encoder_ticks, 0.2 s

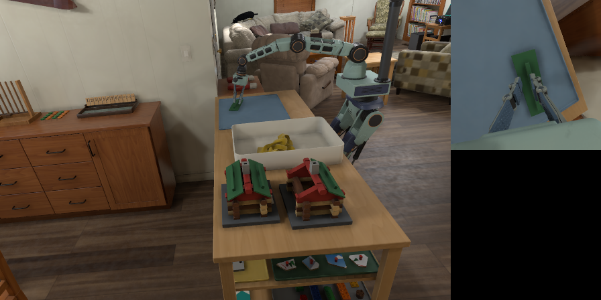R joints 5 72 -17 40 18 59 88, 764 -144 65, 20 -5 -98, 94 -26 20, 23. Torso joints 390. Base. Camera 836 1808 764, 2 -87 -49, -100 3 -9
2106,2863,1852,2500,2250,2714,3053,23,390,0,0,2048

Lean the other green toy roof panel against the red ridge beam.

2105,2863,1851,2501,2250,2713,3054,23,390,0,-20,2048
